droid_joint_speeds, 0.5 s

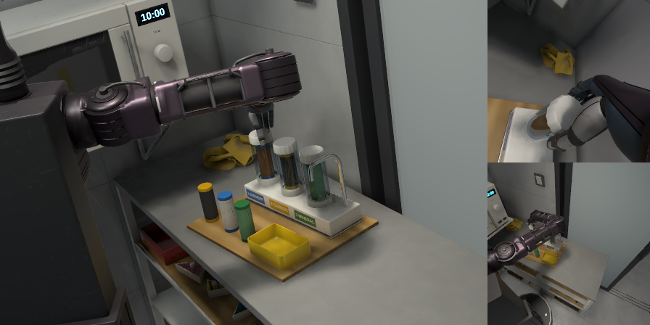R joints 107 85 -124 101 79 -37 15, 463 -403 180, -1 0 -100, 99 12 -1, 63, tips 13 1 105, 18 77 105, 3 77 105, -11 77 102, -23 76 91. Torso joints 707. Base. Camera -1150 -491 845, 91 8 -41, 0 -98 -18

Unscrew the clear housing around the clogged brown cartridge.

[-0.20, -0.33, 0.16, 0.24, -0.83, -1.13, 2.42, 0.22, 0.000, 0.000, 0.000, 0.000, 0.000, 0.000, 0.000, 0.000, 0.000, 0.000, 0.000, 0.000, 0.000, 0.000, 0.000, 0.000, 0.000, 0.000, 0.000]
